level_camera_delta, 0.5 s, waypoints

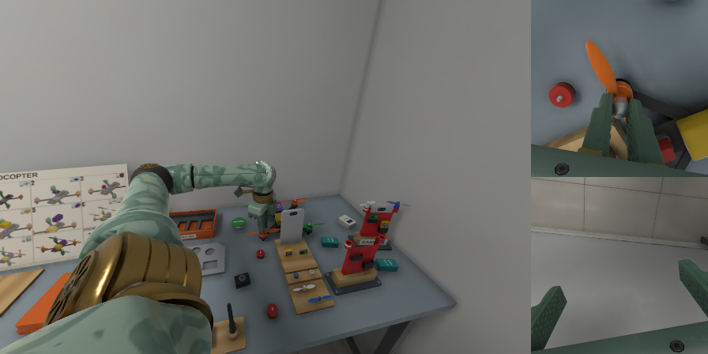R 440 365 -275, 0 100 0, -50 0 86, 110. L -8 438 487, 1 100 0, 47 0 88, 15. Base. Head 60 26. Camera 502, 0 44 90, 100 0 0

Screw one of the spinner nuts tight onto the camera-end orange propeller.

R500500500 L499503500500628500485 E500500
